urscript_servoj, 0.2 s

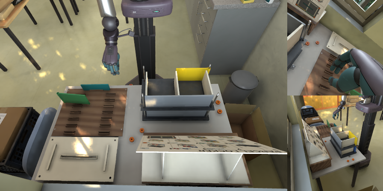R joints 38 46 12 127 -17 -27 -9, 437 -126 271, 0 1 -100, 100 -10 0, 13, tips 15 33 124, 23 62 125, 6 61 125, -10 40 66, -21 39 59. Torso joints 928. Base. Camera 1056 71 917, -57 -6 -82, -3 100 -6
servoj([0.6649, 0.7991, 0.2084, 2.2244, -0.2951, -0.4691, -0.1563])
rq_move(219)
set_thumb([0.015, 0.033, 0.124])
set_index([0.023, 0.062, 0.125])
set_middle([0.006, 0.061, 0.125])
set_ring([-0.010, 0.040, 0.066])
set_little([-0.021, 0.039, 0.059])
set_torso([0.928])
set_base([0.000, 0.000, 0.0000])

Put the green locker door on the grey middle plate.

servoj([0.8840, 0.8766, 0.2685, 2.0851, -0.5265, -0.3672, -0.1167])
set_thumb([0.015, 0.032, 0.124])
set_little([-0.021, 0.040, 0.059])
set_base([0.000, 0.000, 0.0001])
